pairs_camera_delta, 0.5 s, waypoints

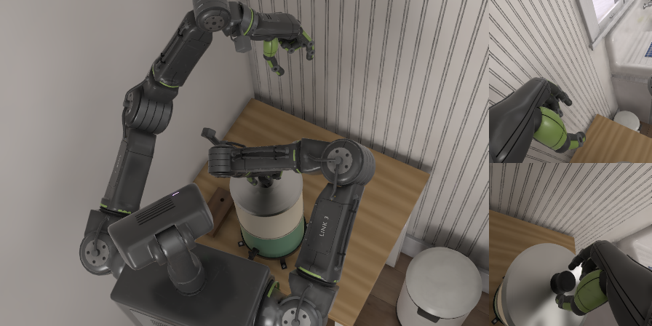R 51 30 1599, 11 50 86, 83 -52 21, 30, tips 16 16 124, 15 77 126, 7 44 66, -10 41 59, -22 41 53. L 102 -206 1297, 33 59 74, -89 46 3, 33, tips 15 -14 124, 15 -80 126, 6 -43 74, -10 -40 66, -21 -39 60. Base. Camera 1771, -10 -50 -86

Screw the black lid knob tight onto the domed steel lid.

R: position x=+1 y=+0 z=+0 rotation rx=-5.8 ry=-28.3 rz=-47.9 grip=-1 thumb thumb_x=+0 thumb_y=+1 thumb_z=+0 index index_x=+0 index_y=+1 index_z=-1 middle middle_x=+0 middle_y=-1 middle_z=+7 ring ring_x=+0 ring_y=+0 ring_z=+7 little little_x=+1 little_y=-1 little_z=+5 | L: position x=+2 y=+0 z=+0 grip=-1 thumb thumb_x=+0 thumb_y=+0 thumb_z=+0 index index_x=+0 index_y=+0 index_z=+0 middle middle_x=+0 middle_y=+0 middle_z=-1 ring ring_x=+0 ring_y=+0 ring_z=-1 little little_x=+0 little_y=+0 little_z=+0 | base forward=+0 left=+0 turn_left=+0.0
